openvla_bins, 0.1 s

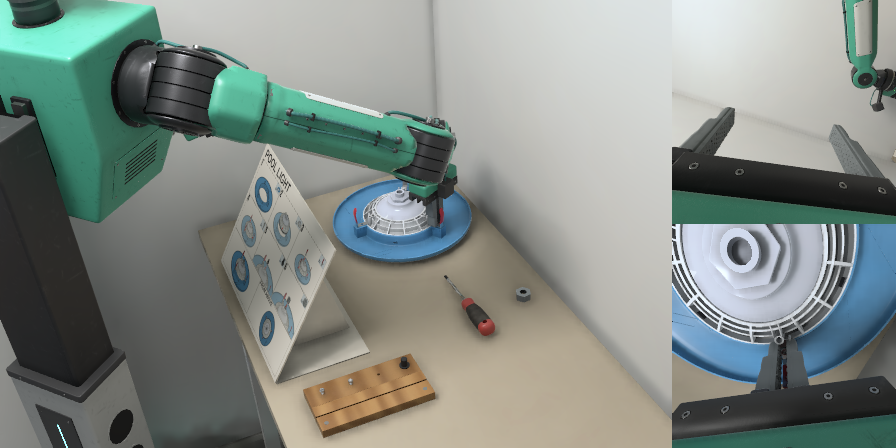R 219 -11 1979, 10 81 57, 69 -48 55, 7. L -213 -264 1787, 92 -37 -10, 36 75 55, 110. Base. Camera 1202, -10 -81 -58

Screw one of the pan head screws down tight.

128 127 128 130 143 139 0 128 128 128 128 128 128 255 128 128 128
